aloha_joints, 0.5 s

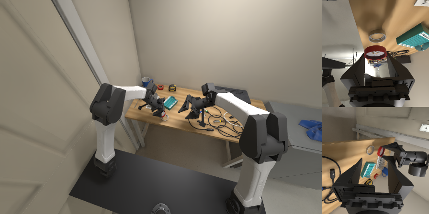R joints 21 32 81 44 50 28, 434 -24 951, 5 71 -70, -4 70 71, 72. L joints 12 30 97 33 51 -62, 476 134 864, 13 -66 -74, 99 16 2, 61. Camera 28 19 1501, 61 15 -78, 24 -97 0
[0.209, 0.523, 1.695, 0.584, 0.898, -1.085, 0.81, 0.361, 0.564, 1.414, 0.766, 0.866, 0.493, 0.96]

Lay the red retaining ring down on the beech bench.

[0.128, 0.625, 1.670, 0.580, 1.064, -1.036, 0.76, 0.299, 0.464, 1.526, 0.798, 0.838, 0.423, 1.00]
